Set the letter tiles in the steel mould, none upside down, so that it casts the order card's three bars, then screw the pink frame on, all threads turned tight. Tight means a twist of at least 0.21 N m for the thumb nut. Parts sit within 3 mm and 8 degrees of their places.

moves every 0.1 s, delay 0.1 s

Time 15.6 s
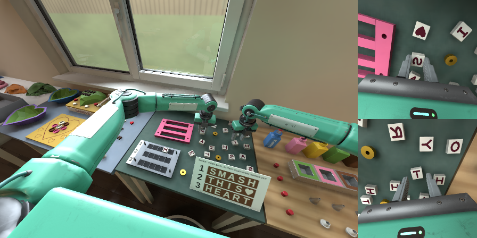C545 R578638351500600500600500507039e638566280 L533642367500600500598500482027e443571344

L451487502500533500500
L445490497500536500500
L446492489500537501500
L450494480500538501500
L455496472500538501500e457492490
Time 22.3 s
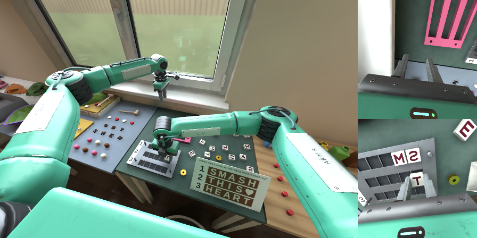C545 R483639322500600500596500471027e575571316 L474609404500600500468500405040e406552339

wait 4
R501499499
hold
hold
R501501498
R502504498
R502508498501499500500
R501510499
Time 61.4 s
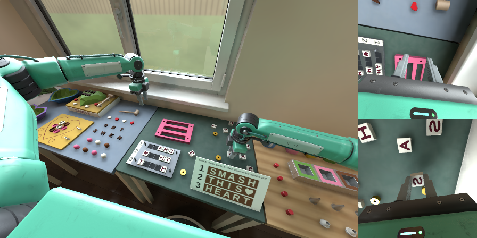C545 R561637328500600500482500402027e640574276 L447603390500600500530500595040e381538324

R435485508500502500500
R431489508500502500500e450499547
R431492508500502500500e446499544
R431494508501502501500
R431495508501503501500
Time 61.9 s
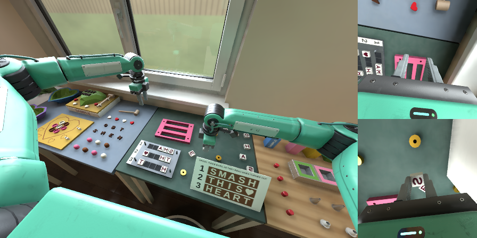C545 R527631332501600499479500402027e618573298 L448603390500600500530500595040e382538324

R432497508
R432498508500502500500
R432500508501502500500
R432502508501502501500
R433505508501502501500
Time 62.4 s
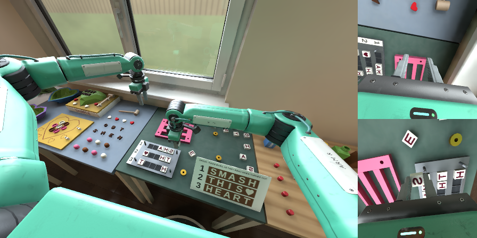C545 R492631337501600500475500403027e586574313 L448603390500600500530500595040e382538324

R439509507501502501500
R451512505501502500500
R468514504501502500500
R484514502
R495511501
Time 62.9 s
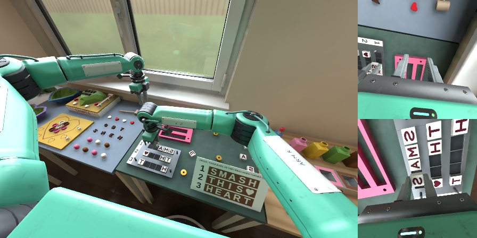C545 R466636340501600500471500404027e557576316 L448603390500600500530500595040e382538324

R500505500500500501500
hold
hold
hold
R502501499
R502503499
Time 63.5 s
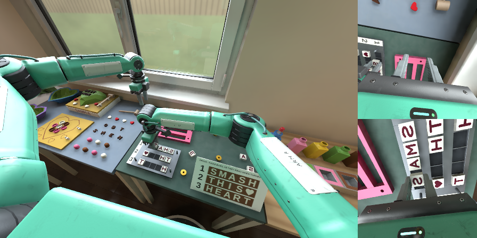C545 R465639340500600500471500404027e556578316 L448603390500600500530500595040e382538324

R502507499
R501509499
R501509499
R500508499
hold
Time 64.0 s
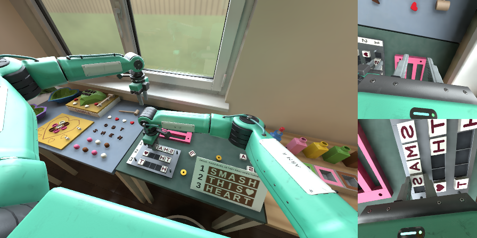C545 R466642340500600500471500404027e556580315 L448603390500600500530500595040e382538324

R501501499
hold
hold
R501500499500500500510
hold
hold
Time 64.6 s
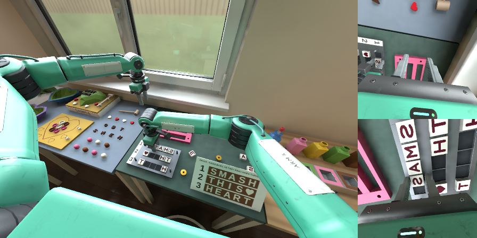C545 R465644340500600500471500404037e556581315 L448603390500600500530500595040e382538324

hold
R501495500
R501487500
R509480500
R523477502500500500503
R540479504 L506499498500504501500
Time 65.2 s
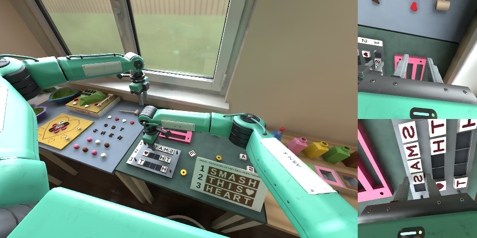C545 R467640340500600500471500404037e557578316 L448603390500600500530500595040e382538324

R556485505 L514502498501512501500
R566491503 L526507497501519502500
R569496502 L539512496501523502500
R568498499500500500500 L549515496501525502500e535502521
R568500497 L555517495502526502500e540502522
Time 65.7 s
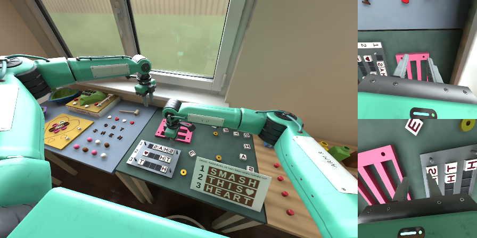C545 R495633343500600500471500404040e584574314 L458606389498600501552500586040e388539328

R568501495 L558517494502526502500e542505521
R569502494 L559518494502525502500e546509521
R568503492 L559518494502524501500e547511519
R568503490 L560518494502523501500e550511517
R567503487 L559518494502523501500e550512514
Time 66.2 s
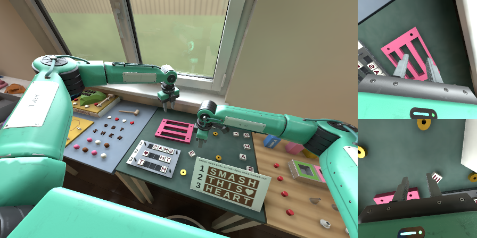C545 R529634341500600500471500404040e614574301 L486616387496600505584500554040e409541339

R567503485 L559517495502524500500e551514512
R566504484 L559517495502524500500e551516509
R565505482 L558518494502524500500e551516506
R559505482 L558518494503524500500e551517503
R548503483 L558518495503524500500e552519500
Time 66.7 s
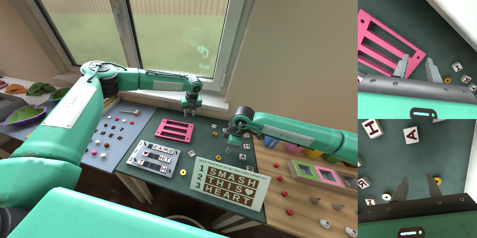C545 R564637334500600500471500404040e639572278 L517626385498600509599501514040e435547344

R534502486 L557518495503525500500e551521497
R522501490 L556518495503526499500e552522495
R512500495 L551516496502525499500e546522492
L542513497502523499500e538520492
R499499499 L528509497502519499500e527514494
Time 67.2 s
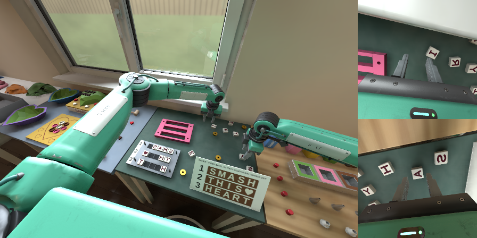C545 R581638328500600500471500404040e648571264 L547636383504599513595501469040e460557343

L516504498502515499500
R498499499 L506501499501510499500
hold
hold
hold
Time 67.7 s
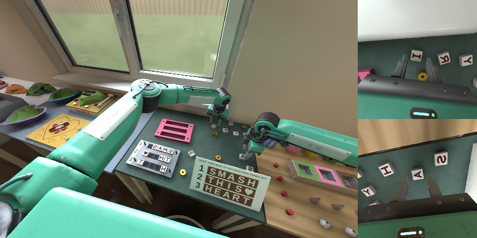C545 R581638328500600500471500404040e648571264 L555639382508599513585500447040e467561341

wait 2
R498499499
L497499500
R498499500
R498499500
hold
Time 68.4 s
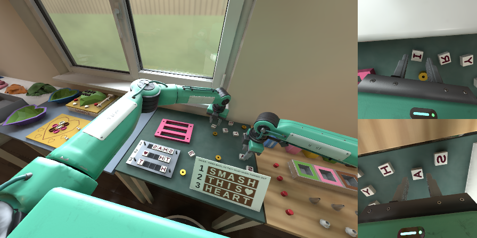C545 R581638328500600500471500404040e648571264 L555639382508599513585500448040e466561341

hold
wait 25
L500499498501500499500
hold
L499498499
hold
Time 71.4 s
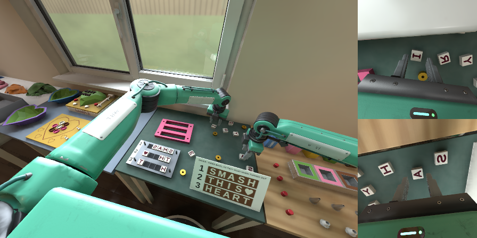C545 R580638328500600500471500404040e647571264 L555639382509599514585500448040e466561341

hold
hold
L499509500
L499517500500499500500
L499520500
L499514500
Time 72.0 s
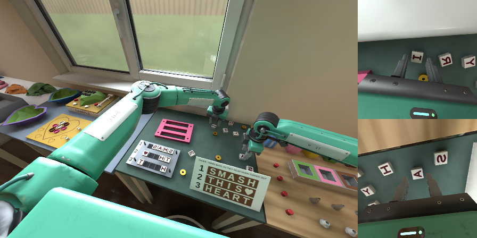C545 R580638328500600500471500404040e648571265 L555642382508599514585500448040e467563341

L499509499
L499503499500500500477
hold
hold
hold
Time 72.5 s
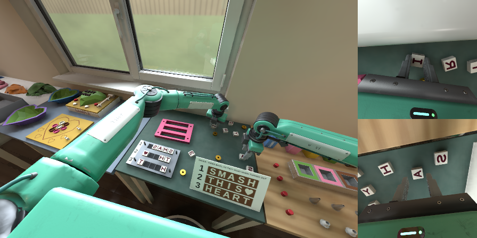C545 R580638328500600500471500404040e647571264 L555647382508599514586500449027e468566340

L498498499
L498491499
L497483498500501500500
L491476494500507500500e488484504
L480474487500514500500
L465476478500519500500
